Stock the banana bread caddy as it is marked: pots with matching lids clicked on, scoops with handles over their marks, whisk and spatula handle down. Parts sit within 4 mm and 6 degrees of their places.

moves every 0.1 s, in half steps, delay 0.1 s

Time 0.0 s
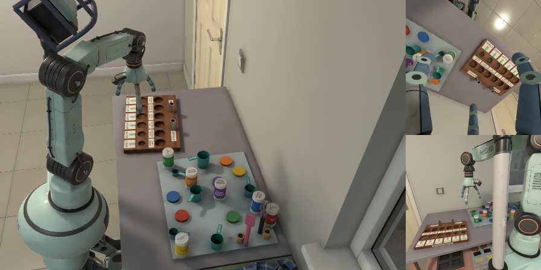C542 R446743580500600500476500597142t500418647i571541647m429541647e406668504

hold
R507500486500502500500
R518500466500504500500
R533500443500506500500
R546500424500512500500
R552500413500516500500
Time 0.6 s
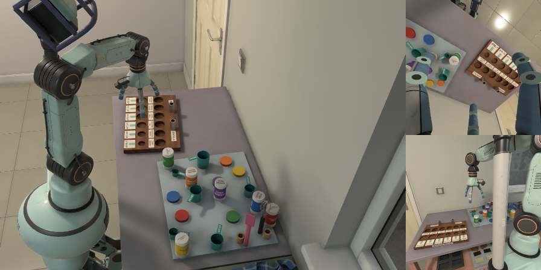C542 R451744571499600500480500598142t500418647i571541647m429541647e403667500

R553500408499516498500
R551500409499518498500
R553500411499520498500
R554498412499520498500
R554500409497520500500
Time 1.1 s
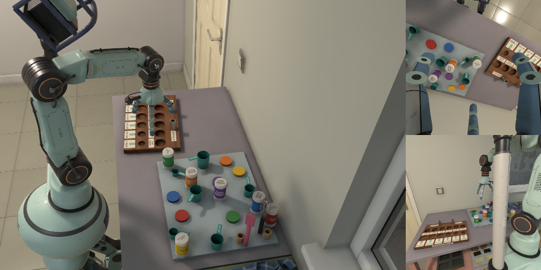C542 R465744546499600501497499600142t500418647i571541647m429541647e395667498

R554500409497520500500
R554500409497518497500
R554500409497518497500
R553500411497516500500t500501500i499500500m501500500
R546500424497512500500t500512500i490494500m510494500
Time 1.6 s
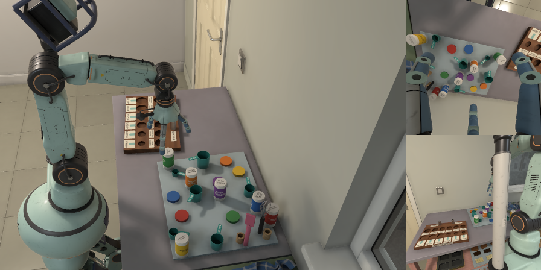C542 R480743522500600501514499599142t500418647i571541647m429541647e395667504

R534500442
R521500466499504498500t500511499i491495499m509495499
Rt500507499i491495499m509495499
R502500499t500506500i490495500m510495500
R500500500t500505500i490494500m510494500
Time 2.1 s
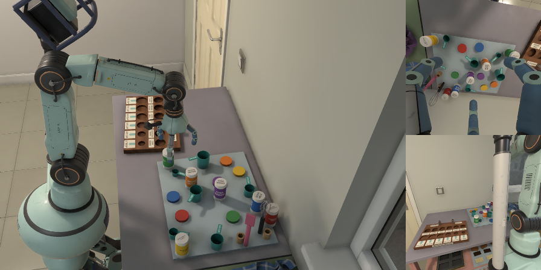C542 R486743511500600501519499598116t500433646i557533646m443533646e400667507

Rt500506500i489494500m511494500
Rt500507500i490494500m510494500
Rt500508500i490494500m510494500
R500496500t500508500i490494500m510494500
R501484502t500508500i491495500m509495500e500486500
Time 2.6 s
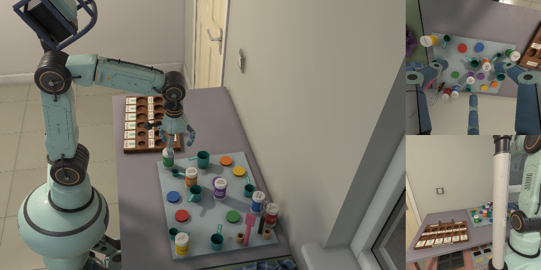C542 R486743511500600500519500598087t500443647i542524647m458524647e400667507

R503466500t500509500i496497500m504497500e500466500
R506456500t500509500i497498500m503498500e500452500
R504464502500500500500t500501500i498499500m502499500e502452499
R500478500t500509499i486492497m514492497e502466499
R496496498498500501500t500505500i499500500m501500500e502484499
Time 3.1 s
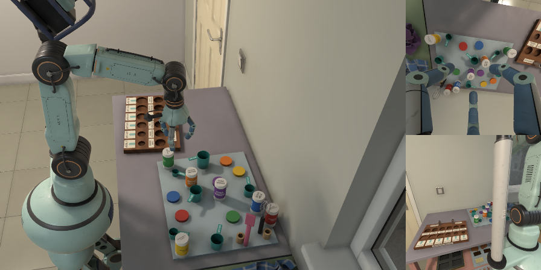C542 R487734512501600500519499598069t500453647i535520647m465520647e400659507

hold
Rt500502500
R497496500t500501500
hold
B500501499
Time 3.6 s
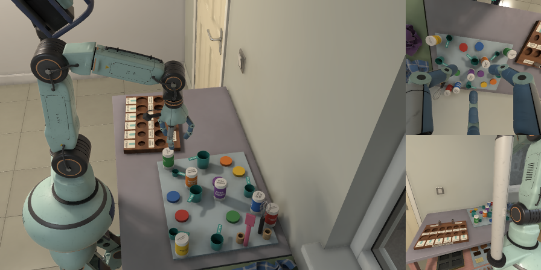C542 R486734511500600500519500598064t500460646i534520647m466520647e400657506

B496506496
B491514490
B486521485
B485523484
B488519487
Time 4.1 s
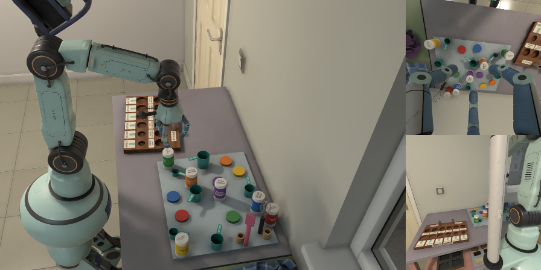C542 R481734514500600500522500597064t500460646i534520647m466520647e396657511

B494510493
hold
hold
hold
hold
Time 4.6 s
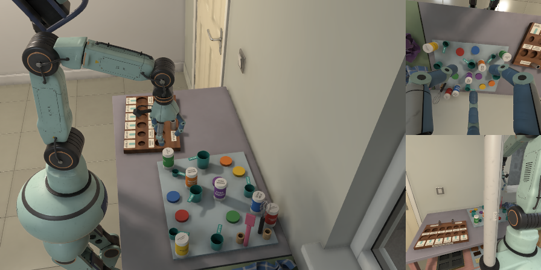C542 R478734515500600500524500597064t500460646i534520647m466520647e392657515

hold
hold
hold
R511518488500508500500i499499500m501499500
R523536475500518500500t500507499i490494498m510494498
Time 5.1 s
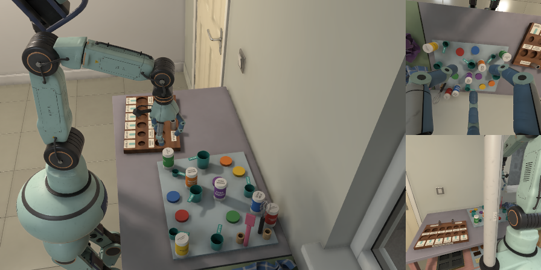C542 R478735515500600500525500597064t500460646i534520647m466520647e392657515

R534548466500526500500t500503500i498498500m502498500
R539554459500534500500t500510498i488493497m512493497
R537554460500536500500t500499501i503502501m497502501
R534550463499536498500
R534548466499536498500
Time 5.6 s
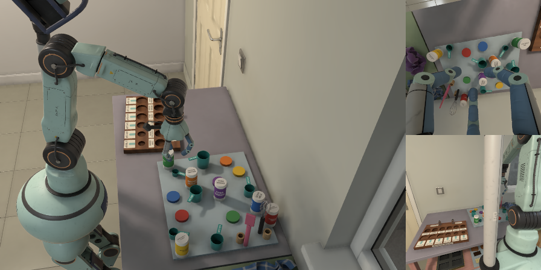C542 R487748506499600500551500586049t500466646i527516646m473516646e404658515

R532546467499536498500
R531544468500536500500
R527542469500536500500
R527542469499536498500
R528540471499536498500
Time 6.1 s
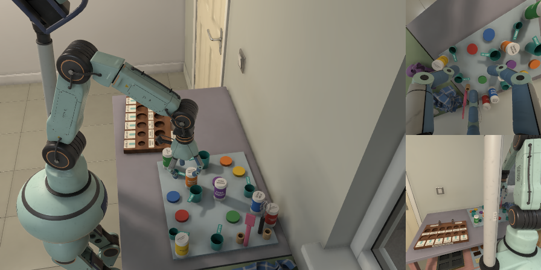C542 R495760497499600500577501564058t500463647i532519647m468519647e417661512

R528540471499536498500
R528540471500536497500
R528540471502536499500
R528542468500536500500
R529542470500536500500
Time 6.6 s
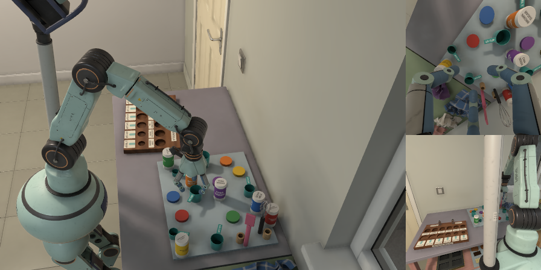C542 R503772489500600500594500534058t500463647i532519647m468519647e428665508

R529542470499536498500
R528542468499536498500
R528544468499536498500
R529546470500536500500
R532548467500536500500
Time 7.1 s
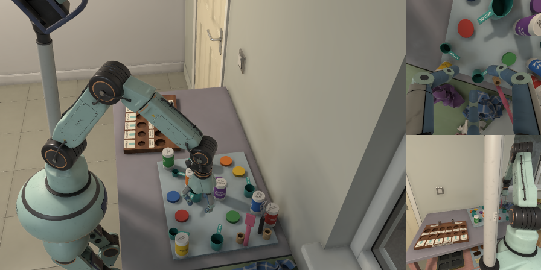C542 R510782481500600500600500504058t500463647i532519647m468519647e440672503

R534550463500534500500
R536554462499534498500
R539560459499534498500
R540566458500532497500
R533558464500520497500
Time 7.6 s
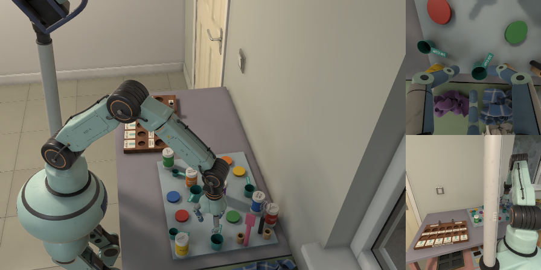C542 R520798470499600500595501469058t500463647i532519647m468519647e453684496

R523542475
R511522488
R503506497500500500500
R500500500
hold
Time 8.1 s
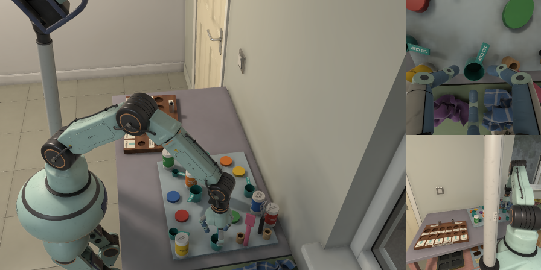C542 R525806466500600500593500463058t500463647i532519647m468519647e460692491

R500504500
R502518499
R502534499
R502542499
R500538500
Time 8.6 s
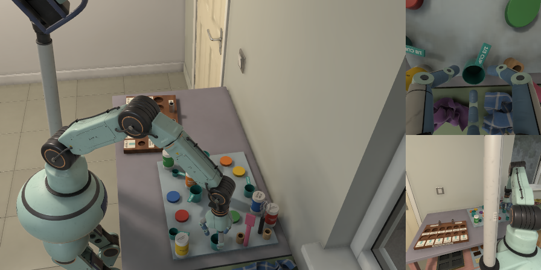C542 R525811465500600500593500463058t500463647i532519647m468519647e461694491

R500522500
hold
R500500500
Rt500506500i495497500m505497500
Rt500502500i498499500m502499500
Rt500505498i493496498m507496498
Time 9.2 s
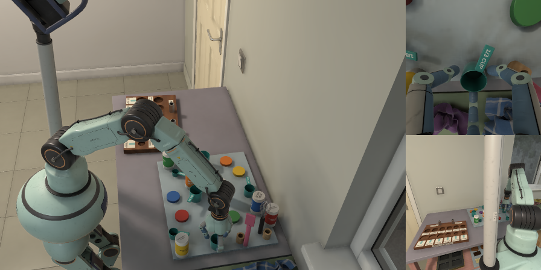C542 R525815465500600500593500463056t500464647i531518647m469518647e463697490

Rt500505500i496497500m504497500
hold
Rt500500501i500500501m500500501
Rt500501499i497498499m503498499
Rt500504498i492495497m508495497
Rt500508497i489494496m511494496
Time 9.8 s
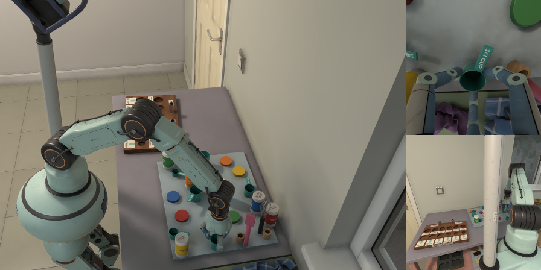C542 R525815465500600500593500463045t500469647i526515647m474515647e463697490

hold
hold
R498474504500498500500
R495448512500494500500
R484436537500486500500
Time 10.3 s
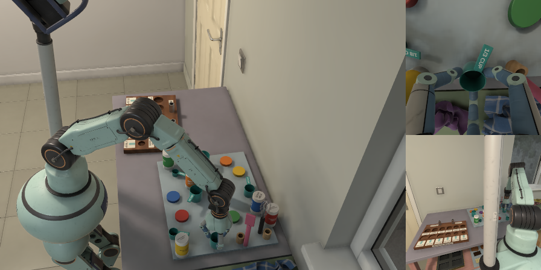C542 R525811466500600500593500464043t500470646i525514646m475515646e462696491

R474434562500478500500
R465438580500474500500
R460450589500472500500
R460458595501472502500
R460462595501472502500
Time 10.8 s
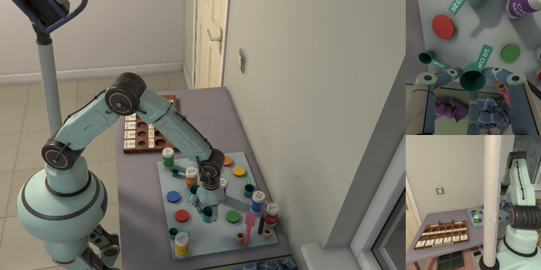C542 R516796485501600500599499485043t500470646i525514646m475515646e451681501

R460466595500470503500
R460468595500468500500
R460470597501468502500
R458472599501466502500
R460476597501466502500
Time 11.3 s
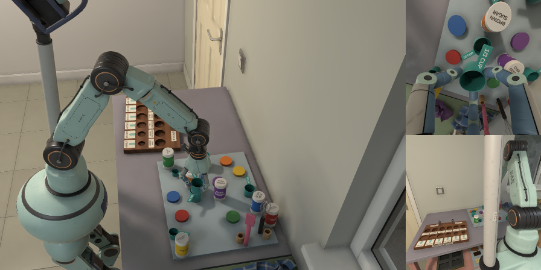C542 R505787511500600499599500514043t500470646i525514646m475515646e439670513

R460480597501466502500
R458484599501466502500
R459490600501466502500
R458494602501464502500
R459498600501464502500m508494497
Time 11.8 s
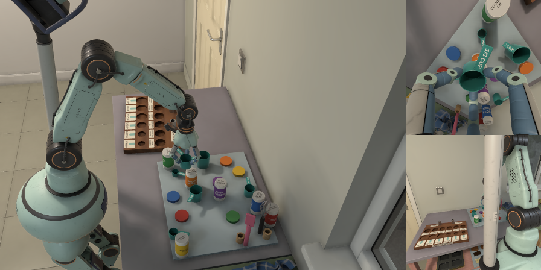C542 R494783538500600499589500545043t500470646i525514646m475515646e429666521

R461500602503464500500
R461502602503466500500
R458504602501464502500
R459506600501464502500
R459512600501466502500
